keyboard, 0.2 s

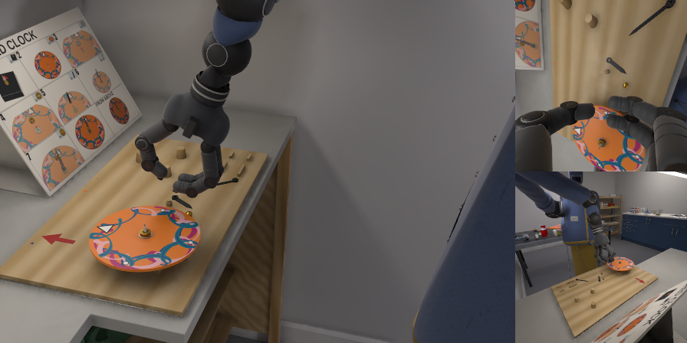R -138 534 916, -38 92 4, 91 38 -18, 18, tips 0 -21 158, 15 20 160, -15 19 160. Base. Camera 631, 2 49 87, 100 -3 0

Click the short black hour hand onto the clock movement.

> d5 f10 w15 i4 q13 l5 x1
